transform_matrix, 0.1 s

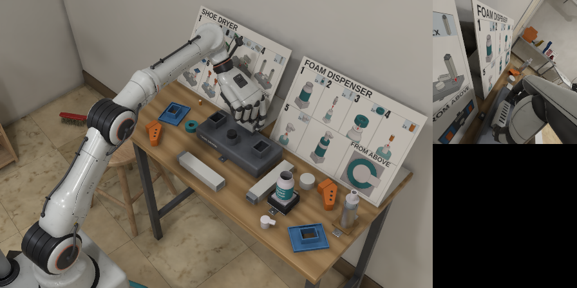R 762 -47 897, 0 0 -100, 0 -100 0, 41, tips 21 24 176, 22 109 178, 9 64 89, -15 61 79, -31 59 72. Base. Camera -96 -792 1966, 48 50 -72, 70 -72 -3
matrix: 1.000 0.001 -0.005 0.762 0.001 -1.000 -0.002 -0.047 -0.005 0.002 -1.000 0.897; gripper: 0.041; thumb: 0.021 0.024 0.176; index: 0.022 0.109 0.178; middle: 0.009 0.064 0.089; ring: -0.015 0.061 0.079; little: -0.031 0.059 0.072
base: 0.000 0.000 0.000

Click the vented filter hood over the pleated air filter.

matrix: 1.000 0.003 -0.006 0.761 0.003 -1.000 -0.001 -0.047 -0.006 0.001 -1.000 0.892; gripper: 0.026; thumb: 0.024 0.057 0.169; index: 0.025 0.077 0.171; ring: -0.015 0.062 0.079
